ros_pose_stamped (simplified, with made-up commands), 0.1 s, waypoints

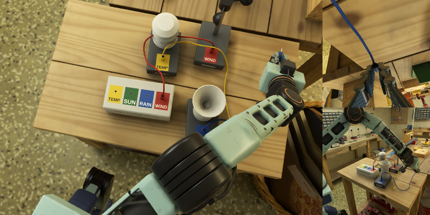R 717 -225 61, 69 7 -72, -12 99 -2, 12. Base. Camera 255 -83 1025, 19 10 -98, 46 -89 0
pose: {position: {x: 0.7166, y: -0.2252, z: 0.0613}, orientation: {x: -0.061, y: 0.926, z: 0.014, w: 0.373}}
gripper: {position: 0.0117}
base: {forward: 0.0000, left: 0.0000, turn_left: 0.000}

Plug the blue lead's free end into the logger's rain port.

pose: {position: {x: 0.6683, y: -0.2271, z: 0.1226}, orientation: {x: -0.148, y: 0.926, z: -0.084, w: 0.338}}
gripper: {position: 0.0000}
base: {forward: -0.0001, left: 0.0003, turn_left: 0.000}
